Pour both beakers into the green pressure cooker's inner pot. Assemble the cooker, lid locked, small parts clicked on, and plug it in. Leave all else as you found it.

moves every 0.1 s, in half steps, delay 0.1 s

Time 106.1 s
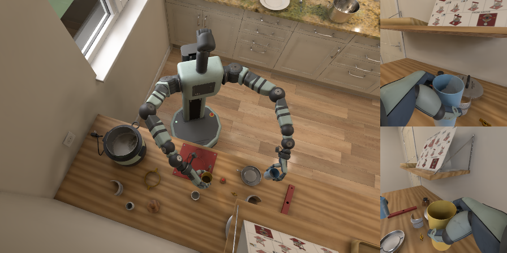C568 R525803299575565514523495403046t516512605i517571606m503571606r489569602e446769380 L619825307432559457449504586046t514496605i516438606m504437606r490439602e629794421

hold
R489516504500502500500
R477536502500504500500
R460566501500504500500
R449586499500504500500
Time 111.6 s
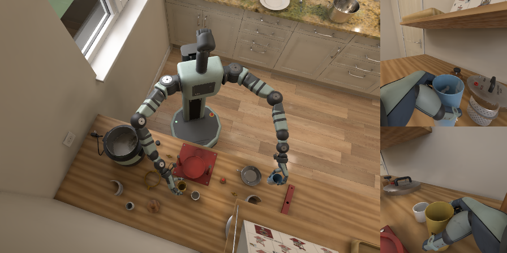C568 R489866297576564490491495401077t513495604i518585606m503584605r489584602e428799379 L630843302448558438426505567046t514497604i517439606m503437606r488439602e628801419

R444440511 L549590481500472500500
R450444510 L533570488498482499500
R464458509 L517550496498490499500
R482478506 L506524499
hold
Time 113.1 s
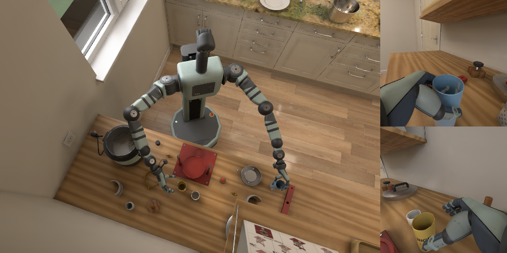C568 R478854299576564490492495400077t513495604i518584605m503584605r489584602e419792387 L640862297460558429414505552046t514497604i517439606m503437606r488439602e618816410

L496500505
L493504505501500498500
L493506505t501460492i500524492m501514495
L496508505
L498508506
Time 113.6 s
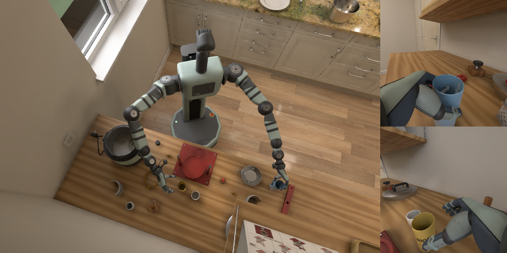C568 R478854298576564490492495400077t513495604i518584605m503584605r489584602e419792387 L639863297461559429415505552046t514497604i517439606m503437606r488439602e617816410

L499508504
L499508504
L499508504
L498510506
L499498504
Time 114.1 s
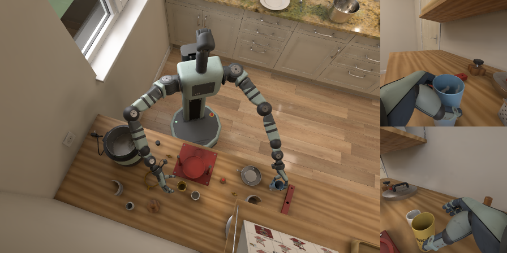C568 R477854299576564490492495400077t513495604i518584605m503584605r489584602e419792387 L639865297461559429415505552046t514497604i517439606m504437605r488439602e616818409

hold
hold
hold
hold
hold
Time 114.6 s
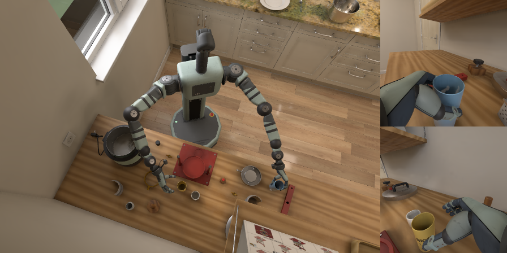C568 R478854298576564490492495400077t513495604i518584605m503584605r489584602e419792387 L639865297461559429415505552046t514497604i517439606m504437605r488439602e616818409

Lt500475497i500515496m500508497r500502500
Lt500496500i500503500m500502500r500501500
Lt500501500i500499500m500499500r500499500
hold
Lt500500501i500499500m500499500r500499500
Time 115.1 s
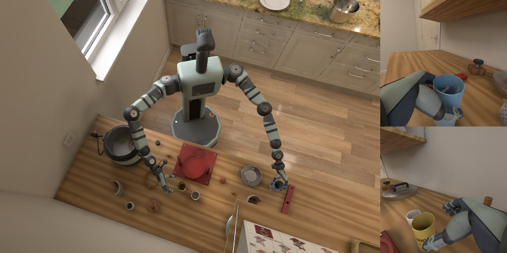C568 R478854298576564490492495400077t513495604i518584605m503584605r489584602e419792387 L639865297461559429415505552050t515499604i517437606m504436606r488438602e616818409

Lt500499500i500499500m500499500r500498500
Lt500503500i500496500m500496500r500496500
Lt499505499i500490499m500490499r500489500
Lt498508499i500485499m500487499r501484500
Lt499508499i500484499m500486499r501484500
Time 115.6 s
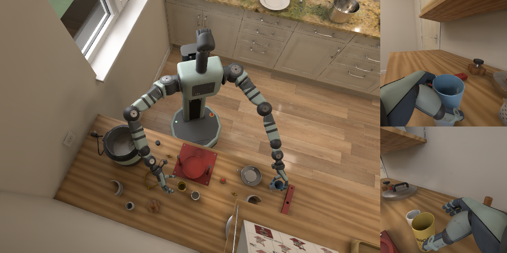C568 R478854298576564490492495400077t513495604i518584605m503584605r489584602e419792387 L639865297461559429415505552060t514503604i517430606m504429605r488431602e616818409

Lt499506499i500488500m500490500r501488500
Lt500502500i500494500
Lt500499500
Lt500498501m500499500
Lt500497501
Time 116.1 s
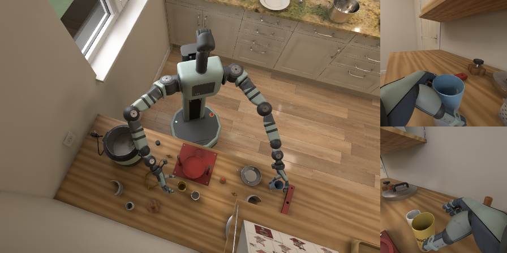C568 R478854298576564490492495400077t513495604i518584605m503584605r489584602e419792387 L639865297461559429415505552079t513509604i517416605m503417605r489416603e616818409

hold
Lt500497500
hold
hold
L506484518
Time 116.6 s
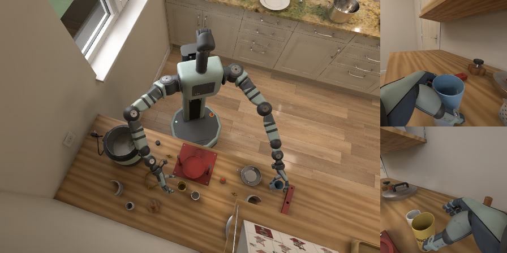C568 R478854298576564490492495400077t513495604i518584605m503584605r489584602e419792387 L639865297461559429415505552076t513505604i517416605m503417605r489416603e616818409

L514468533
L526450547
R502494504 L528442557500500500500
R503480505497502503500 L528436560503494497500
R506462505495504506500 L522438558507486495500
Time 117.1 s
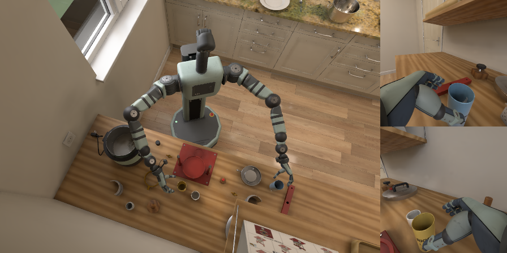C568 R478853299576564490492495400077t513495604i518584605m503584605r489584602e419792387 L644855307462559429414506551076t513505604i517416605m503417605r489416603e628810419

R510436503492508509500 L510446545515472492500
R513416503491510514500 L500454534523458488500
R517394504489512517500 L491456526526452485500
R519386505487514518500 L490458525524452484500
R518392507487512518500m501499500 L491462524521458484500
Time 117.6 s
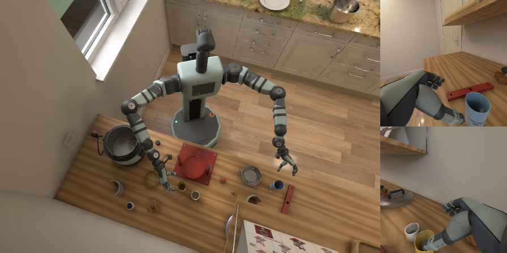C568 R481833299567571479484485402077t513495604i518584605m503584605r489584602e418782391 L647843317490573432403508523076t513505604i517416605m503417605r489416603e631797424

R516406506490510515500 L493468520519464487500
R512430505493508512500 L496476515515474492500
R509454505494506508500 L497486510509482495500e467500465
R505478504 L498494506
hold
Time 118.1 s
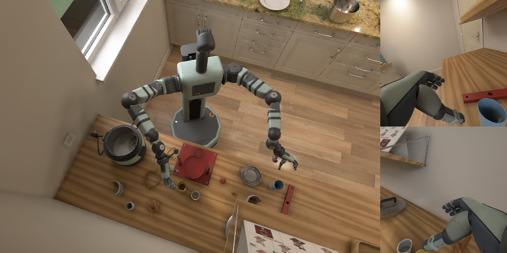C568 R484815299557576468479476405076t513495604i518584605m504584605r489584602e421769395 L647837321512580442401515500076t513505604i517416605m503417605r489416603e621791413

hold
hold
hold
hold
L502500501
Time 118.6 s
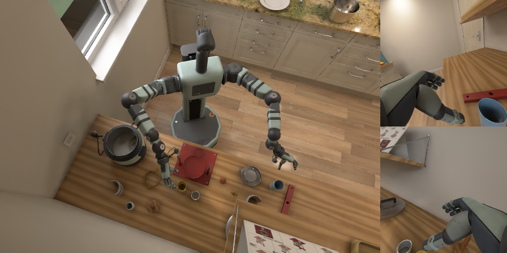C568 R484815299557576468479476405076t513495604i518584605m504584605r489584602e422768395 L646837321513581442401515500076t513505604i517416605m503417605r489416603e621792413

hold
hold
hold
B500501498
B500504493
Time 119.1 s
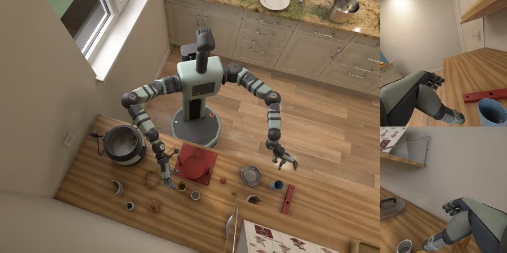C568 R484815299557576468479476405076t513495604i518584605m504584605r489584602e422768395 L647837320512581442401515500076t513505604i517416605m503417605r489416603e621792413

B501508485
B502512476
R503498503 B503517468
B503521460
L500500503 B504525452
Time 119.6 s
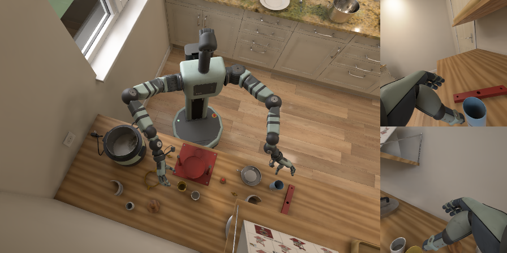C568 R476815302555576464472476407076t513495604i518584605m504584605r489584602e422768402 L640837311508581441402516508076t513505604i517416605m503417605r489416603e622792406

B504528445
B505531439
B506534434
B507537429
B507539424
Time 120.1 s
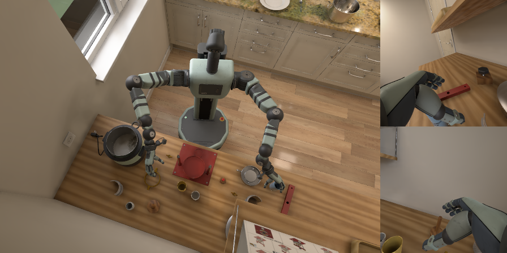C568 R457815315546576453453476415076t513495604i518584605m504584605r489584602e425768422 L619837288495580441405516529076t513505604i517416605m503417605r489416603e621792387

B508541420
B508543416
B509544414
B509544413
B509545413
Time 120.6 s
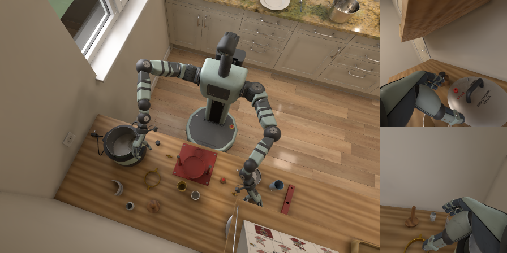C568 R438815335531576443432476431076t513495604i518584605m504584605r489584602e436768449 L587837267480581444416515553076t513505604i517416605m503417605r489416603e614792359

B508545413
B508544414
B508543416
B508542419
B508540423
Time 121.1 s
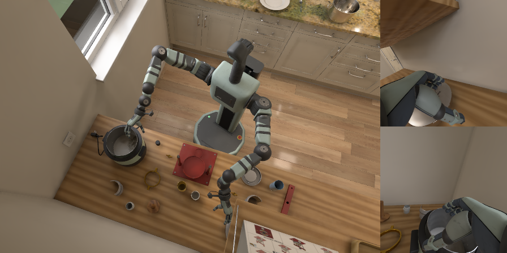C568 R422815367510576435413476458076t513495604i518584605m504584605r489584602e457768474 L540837253462581454439515578076t513505604i517416605m503417605r489416603e598792332

B507537427
B506535432
B506532437
B505529443
B504526450
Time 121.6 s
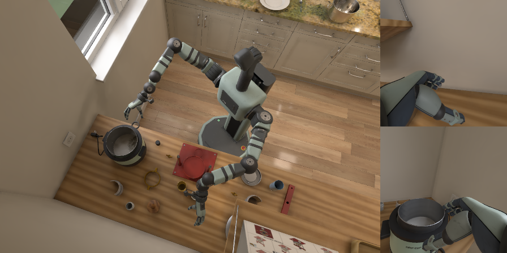C568 R418815393494576435405476481076t513495604i518584605m504584605r489584602e479768488 L503837253452581465460515590076t513505604i517416605m503417605r489416603e579792315

B503522458
B503518466
B502513474
B501509481
B500505490
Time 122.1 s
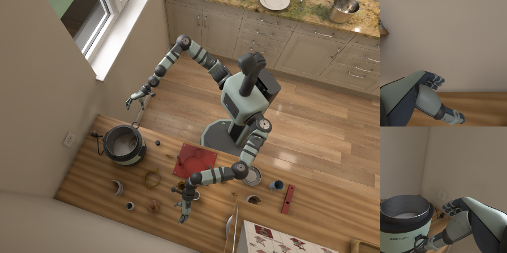C568 R418815406486576436403476493076t513495604i518584605m504584605r489584602e492768493 L486837256448581471471515595076t513505604i517416605m503417605r489416603e567792308

hold
hold
hold
hold
L514500499504500495500t500496500i500502500m500502500r500501500
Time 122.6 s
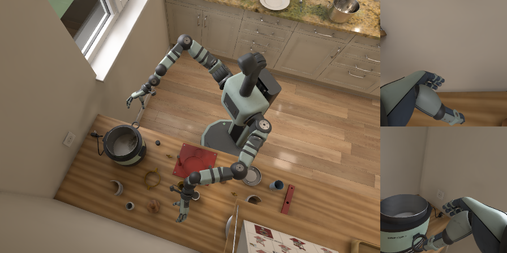C568 R418815408485576436403476494076t513495604i518584605m504584605r489584602e494768494 L483837257448580472473515595076t513505604i517416605m503417605r489416603e565792307

L532502496510500491500t500493500i500505500m500506500r500504500
L555506493518500484500t500490500i500508500m500509500r500507500
L575512494524498481500t499489500i500510500m500511500r500510500
L597520500529490480500t499493500i500511500m500511500r500511500
L612524502532482480500t500493500i500505500m500505500r500510500e532474490
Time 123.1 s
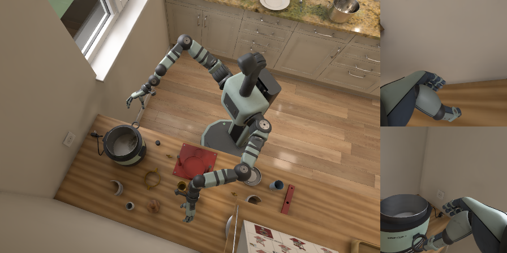C568 R418815408485576436403476494076t513495604i518584605m504584605r489584602e494768494 L496840256458589483473505596055t513494604i517426605m504427605r489424603e570790305

L619518495528472476500t500495500i500505500m500505500r500504500e516458503
L619506482521466471500t500494500m500501500r500503500e496446517
L616496469514462467500t501480497i500511499m500506499e470446530
L616490461508460462500t500499500i500502500m500501500e450458539
L615490458499458460500e436484540
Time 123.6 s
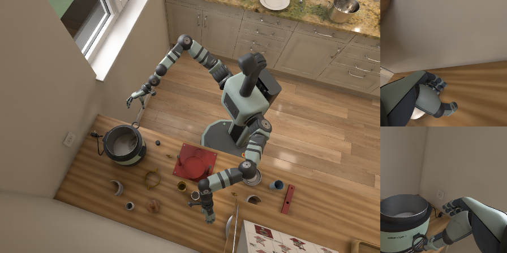C568 R419815408485576436403476494076t513495604i518584605m504584605r489584602e494768494 L523843253480598494451495587039t513485604i517434605m504433605r489432603e574780306

L615492458495458459500e431514536
L617496459491458461500t500505501e436538527
L617498459489458463500e442566520
L613504464484460466500e451588506
L605508468481464469500e467608496
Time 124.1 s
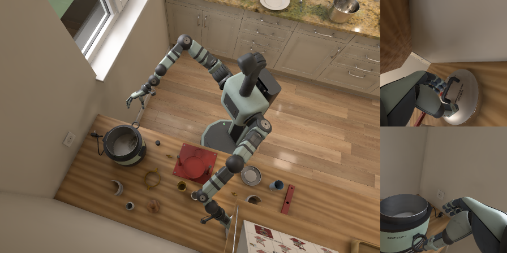C568 R418815408485576436403476494076t513495604i518584605m504584605r489584602e494768494 L557842241520597490423522559042t513488605i517434605m504433605r489432603e559783314

L590512473482468475500e481604495
L573514478484474479500e493586499
L556512486486482486500e501556496
L539512494489488491500e504536495
L523508501494492495500e500522500
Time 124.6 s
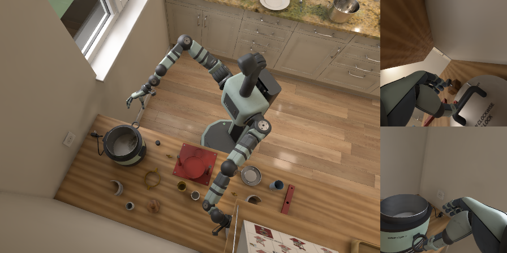C568 R418815408485576436403476494076t513495604i518584605m504584605r489584602e494769494 L575845234541590483418544536042t513488605i517434605m504433605r489432603e556804313

hold
L505500504
hold
hold
hold
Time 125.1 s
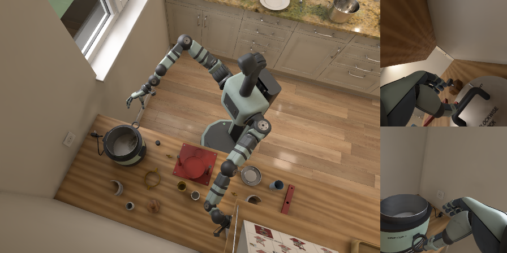C568 R418815408485576436403476494076t513495604i518584605m504584605r489584602e494768494 L577846234543589483418546533042t513488605i517434605m504433605r489432603e556806313

hold
L505498504
L506498505
hold
hold
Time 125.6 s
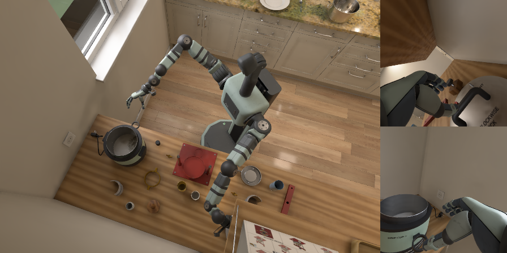C568 R418815408485576436403476494076t513495604i518584605m504584605r489584602e494768494 L577846234543589483418546533042t513488605i517434605m504433605r489432603e556806313

hold
L512512502
L521528499e503502497
L527538496e503502497
L524540496e503508497
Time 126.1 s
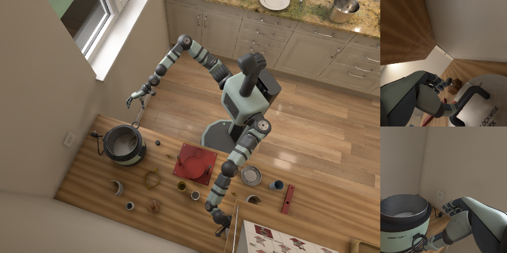C568 R418815408485576436403476494076t513495604i518584605m504584605r489584602e494768494 L579849233543589483417546533042t513488605i517434605m504433605r489432603e556806312

L523538498e505516497
L520536498
L518532497
L518532497
L515530497
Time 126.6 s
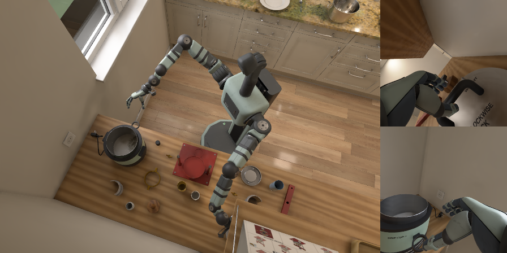C568 R418815408485576436403476494076t513495604i518584605m504584605r489584602e494768494 L584859232543589483417546533042t513488605i517434605m504433605r489432603e558809311

L514526499
L510514500
hold
hold
L502498504t500498500i500502500m500502500r500502500
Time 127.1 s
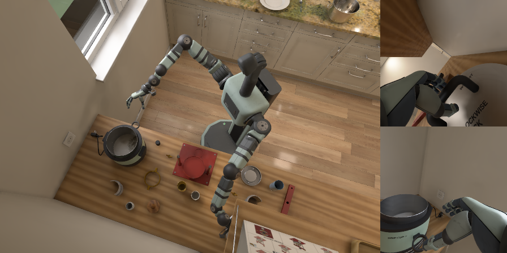C568 R419815408485576436403476494076t513495604i518584605m504584605r489584602e494768494 L586865231543589483417546533042t513488605i517434605m504433605r489432603e560813310

Lt500495500i500505500m500505500r500505500
Lt500495500r500505500
Lt500495500i500505500m500505500r500506500
Lt500495500i500505500m500505500r500506500
Lt500495500i500505500m500505500r500506500
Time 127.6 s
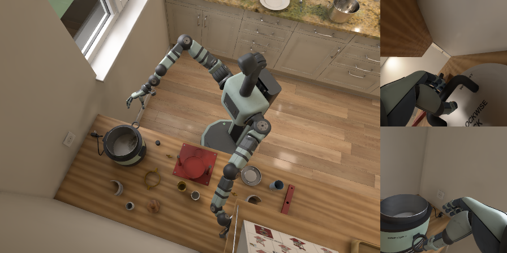C568 R418815408485576436403476494076t513495604i518584605m504584605r489584602e494768494 L586865231543589483417546533031t513483605i517439605m504439605r489438603e560813310

Lt500495500i500505500m500505500r500506500
Lt500495500i500505500m500505500r500506500
Lt500495500i500505500m500505500r500506499
Lt500495500i500506500m500505500r500506499
Lt500494500i500506500m500505500r500506500
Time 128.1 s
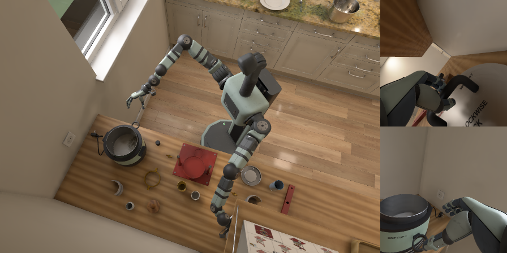C568 R418815408485576436403476494076t513495604i518584605m504584605r489584602e494768494 L586865231543589483417546533018t513477605i517446605m504446605r489447602e560813310

Lt500500499i500506500m500505500
Lt500500499i500506500m500505500r500505500
Li500506500m500505500r500506500
Li500506500m500505500
Lm500505500
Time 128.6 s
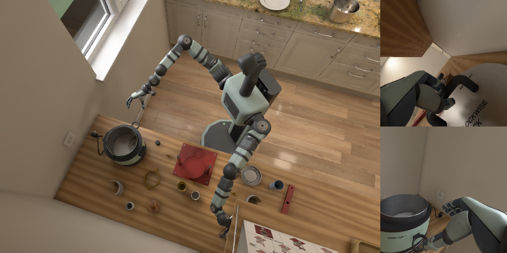C568 R419815408485576436403476494076t513495604i518584605m504584605r489584602e494768494 L586865231543589483418546533009t513476604i517455606m504454605r489455602e560813310

Lt500493498i500505498m500501499r500504500
Lt503473489i499514493m500505496
Lt507456473i498524484m501510492
Lt509452461i497529477m501514491
Lt508458466m501509494
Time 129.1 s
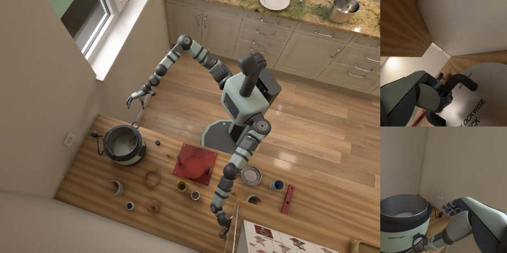C568 R418815408485576436403476494076t513495604i518584605m504584605r489584602e494768494 L586865231543589483417546533000t513466601i517460604m503463600r489460603e560813310

Lt508463470i496533475m501506497r500502500
Lt507465472
Lt508464472i496534475m500506497
Lt508463470i495535473r503510494
Lm500506497
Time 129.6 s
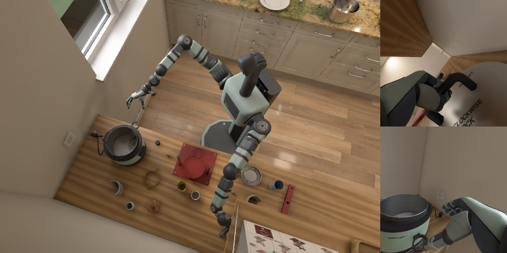C568 R419815408485576436403476494076t513495604i518584605m504584605r489584602e494768494 L586865231543589483417546533000t513463600i518459605m504466599r489461603e560813310

Li495536472
L501492506r502504497
L499488507
hold
Li495537471m500505497r502503499
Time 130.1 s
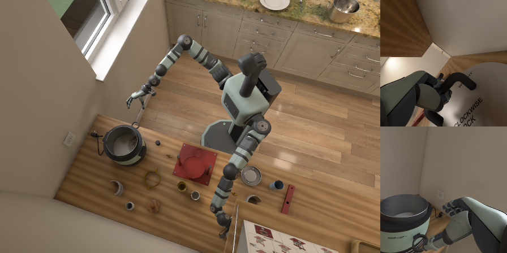C568 R419815408485576437403476494076t513495604i518584605m504584605r489584602e494768494 L586865231543589483418546533000t514463600i518459605m504468599r490465600e560813310

hold
hold
L502474504t507463471i495537470m500505496r500503498
L499454504500502500500
L483432504499510502500
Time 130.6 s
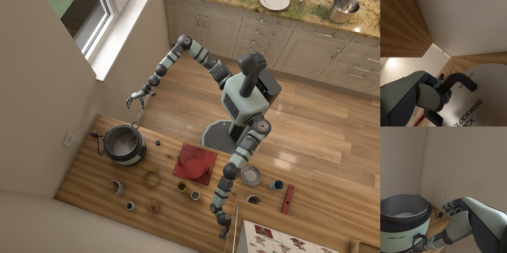C568 R419815407485576437403476494076t513495604i518584605m504584605r489584602e494768494 L586862231543589483418546533000t513463600i518459605m504469598r491465600e560812310

L466420506500518500500
L444414505500526500500
L427420507500532500500t507464472i495537470
L418428508500536500500
L416432511500536500500
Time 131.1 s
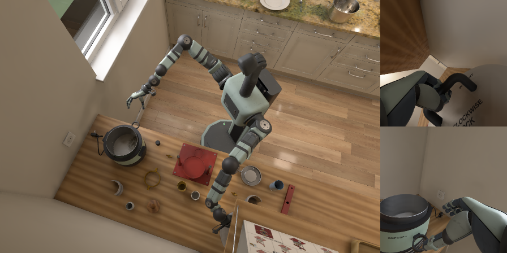C568 R419815408485576436403476494076t513495604i518584605m504584605r489584602e494768494 L573844230538589475426546550000t513463600i518459605m504469598r490465600e556792314

L416432516500534500500t507464473m501505496
L416432523500534500500
L418434533499534502500
L423434543499534502500
L425436550502534501500
